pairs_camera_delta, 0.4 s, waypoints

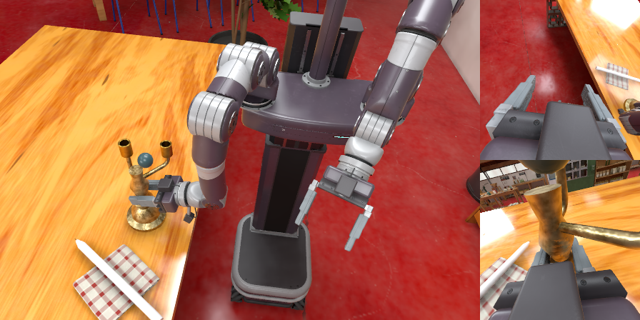R -284 91 932, -97 0 24, 17 -71 68, 44. L 167 141 660, -43 90 1, -85 -41 31, 94. Camera 871, 6 -68 -73

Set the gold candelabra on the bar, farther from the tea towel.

R: position x=+0 y=-11 z=-12 rotation rx=+0.1 ry=+0.0 rz=-0.2 grip=-10 | L: position x=-1 y=+1 z=+0 grip=+1
